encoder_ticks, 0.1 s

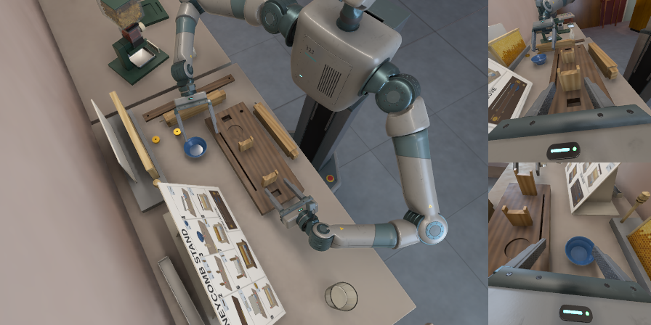R joints 17 74 -39 125 -89 35 -34, 480 -257 81, 34 69 -64, 89 -45 -2, 118. L joints 31 53 -47 110 -59 65 -76, 438 125 105, -24 -89 -40, -97 26 -1, 73. Torso joints 765. Base. Camera 819 313 1178, -31 -29 -91, -70 71 1
2236,2890,1599,3467,1036,2452,1665,118,2406,2650,1512,3302,1371,2787,1185,73,765,0,0,2048

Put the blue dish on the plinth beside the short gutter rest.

2287,2878,1597,3443,974,2524,1744,118,2405,2651,1512,3302,1372,2786,1185,73,765,0,0,2048
